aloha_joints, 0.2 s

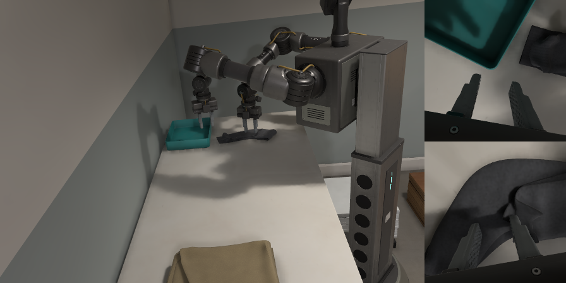R joints 97 -6 -119 84 -61 10 72, 506 7 31, 0 0 -100, -95 -30 0, 40. L joints 107 21 -121 85 -64 16 -59, 597 208 120, 3 -1 -100, -56 -83 -1, 40. Torso joints 706. Base. Camera -675 1388 867, 65 -62 -43, -72 -68 -11
[1.867, 0.359, -2.118, 1.488, -1.123, 0.287, -1.036, 0.36, 1.692, -0.101, -2.085, 1.457, -1.060, 0.181, 1.264, 0.36, 0.706, 0.000, 0.000, 0.000]

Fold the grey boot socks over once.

[1.867, 0.359, -2.118, 1.488, -1.123, 0.286, -1.036, 0.36, 1.689, -0.115, -2.092, 1.411, -1.060, 0.201, 1.237, 0.36, 0.706, 0.000, 0.000, 0.001]
